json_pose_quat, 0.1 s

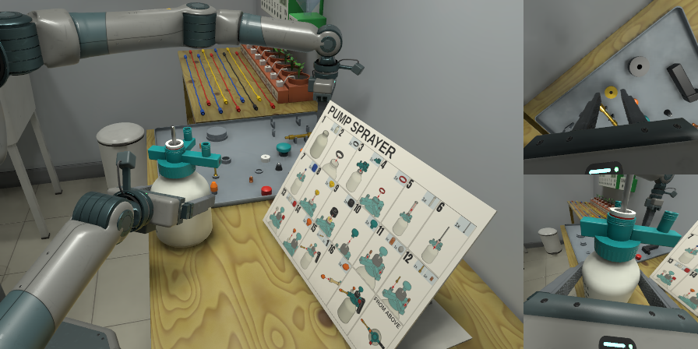R 456 189 93, 1 91 -42, 100 -1 0, 117. L 666 660 52, 0 0 -100, 5 -100 0, 47. Base. Camera 836 -485 593, -25 82 -51, 96 29 0
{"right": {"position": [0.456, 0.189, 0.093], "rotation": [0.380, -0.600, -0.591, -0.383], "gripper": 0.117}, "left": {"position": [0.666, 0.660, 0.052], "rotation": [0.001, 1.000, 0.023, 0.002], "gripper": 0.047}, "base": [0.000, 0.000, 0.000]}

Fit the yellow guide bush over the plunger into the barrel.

{"right": {"gripper": 0.107}, "left": {"position": [0.665, 0.660, 0.031], "rotation": [0.001, 1.000, 0.024, 0.002]}}
